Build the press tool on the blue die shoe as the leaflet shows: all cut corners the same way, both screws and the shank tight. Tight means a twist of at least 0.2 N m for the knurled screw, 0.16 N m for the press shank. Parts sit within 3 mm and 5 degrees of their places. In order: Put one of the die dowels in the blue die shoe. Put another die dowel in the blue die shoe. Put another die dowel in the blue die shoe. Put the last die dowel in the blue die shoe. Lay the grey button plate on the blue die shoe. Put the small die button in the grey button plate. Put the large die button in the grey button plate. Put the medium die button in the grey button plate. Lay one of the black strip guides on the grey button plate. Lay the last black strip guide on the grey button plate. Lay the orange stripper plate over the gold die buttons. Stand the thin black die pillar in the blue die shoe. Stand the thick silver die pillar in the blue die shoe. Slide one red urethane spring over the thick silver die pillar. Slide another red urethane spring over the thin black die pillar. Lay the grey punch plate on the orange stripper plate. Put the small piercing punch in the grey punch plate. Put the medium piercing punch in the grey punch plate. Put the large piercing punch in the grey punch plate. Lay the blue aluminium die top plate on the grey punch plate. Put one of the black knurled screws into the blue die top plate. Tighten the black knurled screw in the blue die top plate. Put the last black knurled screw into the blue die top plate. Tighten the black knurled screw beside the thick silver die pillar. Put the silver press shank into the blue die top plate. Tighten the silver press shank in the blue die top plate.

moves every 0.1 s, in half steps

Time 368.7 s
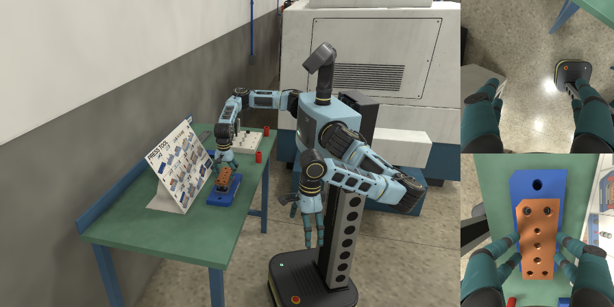C528 R489698567501600500403501525051t519467630i519534631m481534631r481467631e511630639 L553666437500600500482500598112t519566631i519434631m481434631r481566631e624641444

hold
R502494503
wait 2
R502500503500498500500
R502504503
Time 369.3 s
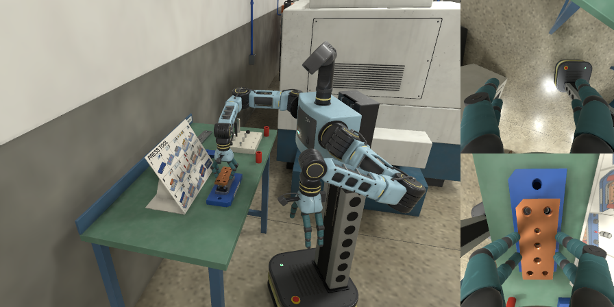C528 R489698567501600500403501525051t519467630i519534631m481534631r481467631e511630639 L553666437500600500482500598112t519566631i519434631m481434631r481566631e624641444

R504510502
R504510502
R504510502
R502510503t499522495i501465489m501465488r501534490
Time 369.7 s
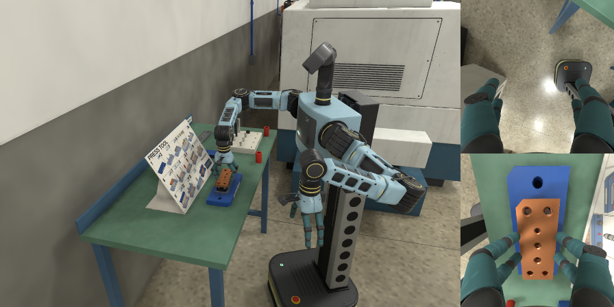C528 R489701567501600500403501524051t519467630i519534631m481534631r481467631e511632639 L553666437500600500482500598112t519566631i519434631m481434631r481566631e624641444

hold
hold
hold
hold
R501504502
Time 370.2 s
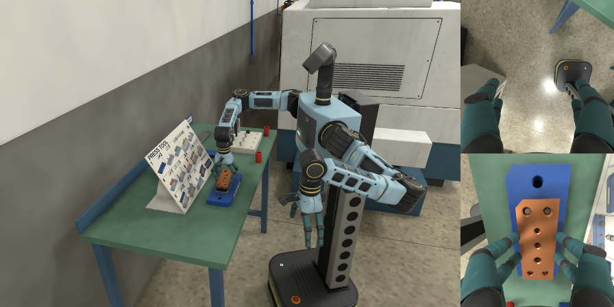C528 R489702567501600500403501524051t518467630i519534631m481534631r481467631e511632639 L553666437500600500482500598112t519566631i519434631m481434631r481566631e624641444

R501512502
R502512503
hold
R502498503t500521495i501466489m501466488r501533489
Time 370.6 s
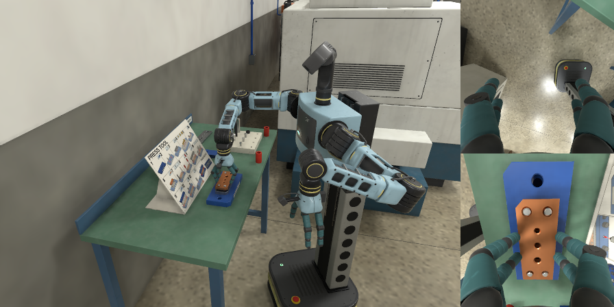C528 R489704567501600500403501524051t518467630i519534631m481534631r481467631e511633639 L553666437500600500482500598112t519566631i519434631m481434631r481566631e624641444

hold
hold
R503498500t500511498i500482496m500482496r500517496
Rt499500500i500500501m500500501r500501500
R501496502t500498500i500502500m500502500r500498500
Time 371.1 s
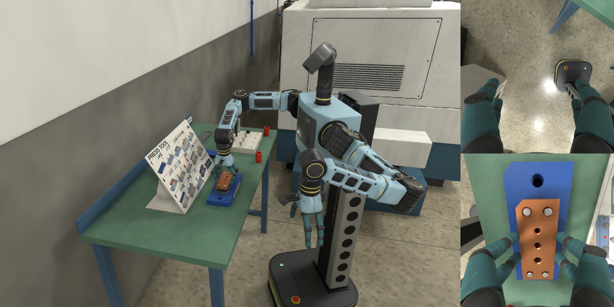C528 R489704567501600500403501524054t518466630i519536631m481536631r481466631e511633639 L553666437500600500482500598112t519566631i519434631m481434631r481566631e624640444

R502490503t500496500i500504500m500504500r500496500
R503468513500504500500t500491500i500507499m500507499r500491500
R505448526500510500500e507468525
R510446556500524500500r500494500
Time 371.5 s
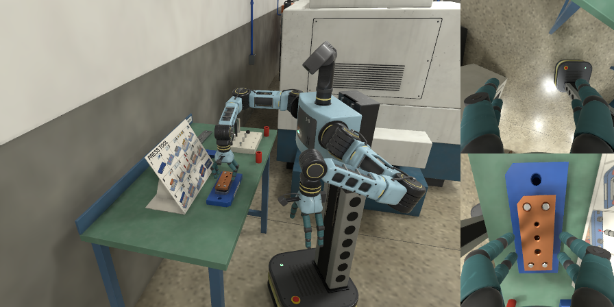C528 R489699569501600500404501527068t518457631i519542631m481542631r481458631e511631641 L553666437500600500482500598112t519566631i519434631m481434631r481566631e624640444

R512458582500536500500t501499500i500502500m500502500
R515474602500546500500
R515480609502548499500
R515482609502550499500
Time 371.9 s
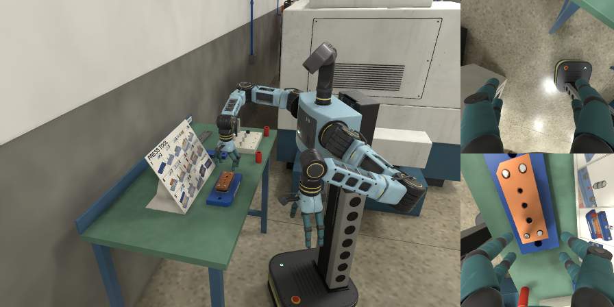C528 R491694585500600499414500550070t519457631i519543631m481543631r481457631e517628655 L553666437500600500482500598112t519566631i519434631m481434631r481566631e624640444

R515484609502550499500
R515484609502550499500
R515484609502550499500
R515482609502550499500
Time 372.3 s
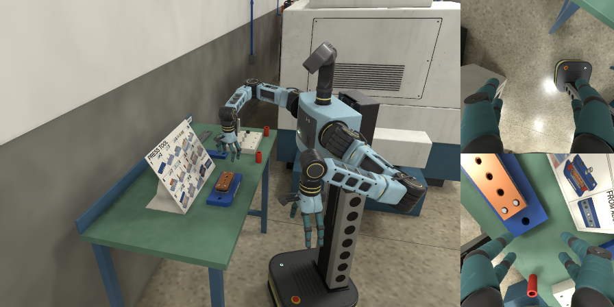C528 R494691603500600499431500573070t519457631i519543631m481543631r481457631e527628669 L553666437500600500482500598112t519566631i519434631m481434631r481566631e624640444

R515484609502550499500
R516484611502550499500
R515484612502550499500
R515484609502550499500
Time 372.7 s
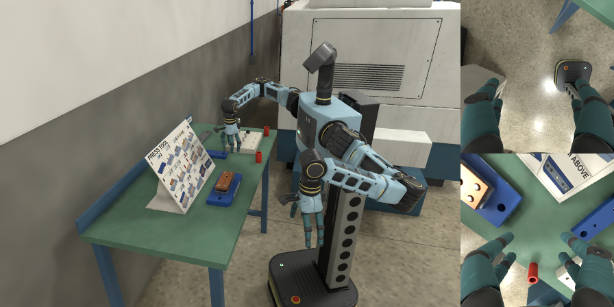C528 R496688621500600499455501589070t519457631i519543631m481543631r481457631e540629681 L553666437500600500482500598112t519566631i519434631m481434631r481566631e624640444

R515484609503550500500
R515484609503550500500
R515482609503550500500
R515482609502550499500
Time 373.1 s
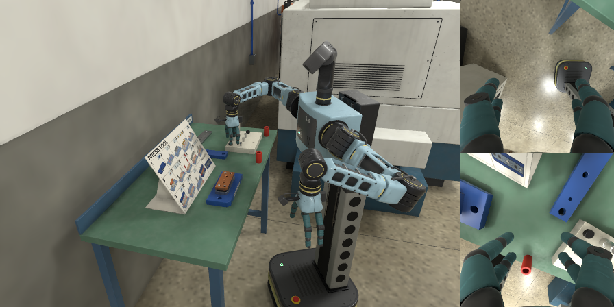C528 R498685639500600500482500598070t519457631i519543631m481543631r481457631e555631688 L553666437500600500482500598112t519566631i519434631m481434631r481566631e623640444

R515482609502550499500
R515484609502550499500
R515484609502550499500
R515484609503550500500
